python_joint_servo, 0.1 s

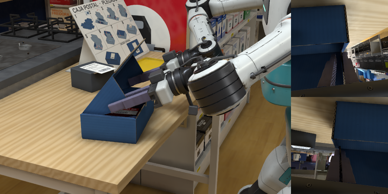R joints 77 14 -109 114 7 -101 114, 523 -23 102, 91 -5 -40, 8 100 5, 3. L joints 67 49 -101 130 -7 -84 102, 525 181 102, 91 3 -41, -6 100 -5, 17. Torso joints 335. Base. Camera 226 1190 533, 19 -91 -36, -98 -21 -1
right.servo_j([1.346, 0.236, -1.895, 1.998, 0.123, -1.760, 1.983])
right.gripper.move(0.003)
left.servo_j([1.174, 0.858, -1.757, 2.277, -0.116, -1.459, 1.782])
left.gripper.move(0.017)
torso.move(0.335)
base.move(0.000, 0.000, 0.000)

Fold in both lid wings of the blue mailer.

right.servo_j([1.347, 0.238, -1.895, 1.998, 0.126, -1.755, 1.981])
right.gripper.move(0.004)
left.servo_j([1.187, 0.871, -1.745, 2.290, -0.068, -1.448, 1.766])
left.gripper.move(0.016)
